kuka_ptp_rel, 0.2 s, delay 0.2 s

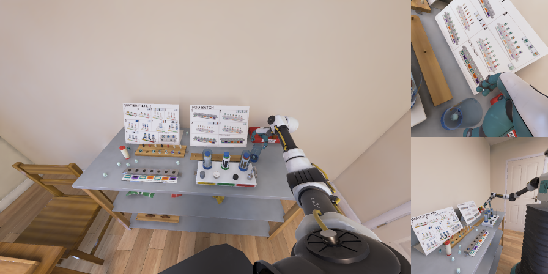R joints 34 46 61 56 -70 -32, 523 -573 150, 0 0 -100, 99 17 0, 71, tips 15 4 124, 24 89 126, 7 90 126, -10 40 66, -21 39 59. Torso joints 461. Base. Head -22 40. Camera 70 -38 723, 71 -29 -64, -38 -93 0

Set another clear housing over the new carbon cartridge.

PTP_REL {A1 0.51, A2 -0.75, A3 -2.19, A4 -0.16, A5 0.99, A6 -1.51}
